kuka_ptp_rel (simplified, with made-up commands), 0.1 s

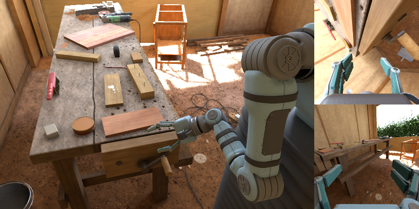R joints -15 34 67 -32 59 -121, 355 -296 831, 76 64 -7, 63 -77 -11, 120. L joints -26 3 122 -52 -75 -45, 253 401 841, 34 78 -53, -61 -24 -76, 75. Torso joints 371. Camera -324 556 1449, 77 -21 -60, -26 -97 0

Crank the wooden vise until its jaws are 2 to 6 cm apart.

L: PTP_REL {A1 -0.05, A2 -0.01, A3 0.50, A4 1.58, A5 -1.51, A6 2.68}
L: GRIP(69.8)
